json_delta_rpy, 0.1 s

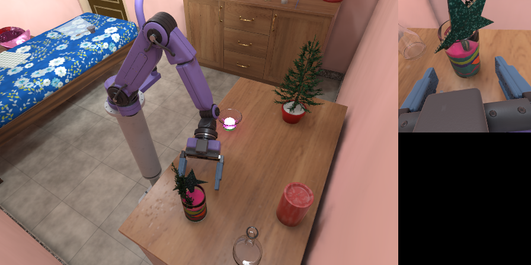R 481 -197 65, 31 -87 -39, -94 -34 0, 94. Camera 698 -471 654, -39 55 -74, 85 52 -7

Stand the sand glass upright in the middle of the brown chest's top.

{"arm": {"position": {"x": 3.2, "y": -9.1, "z": 0.0}}}
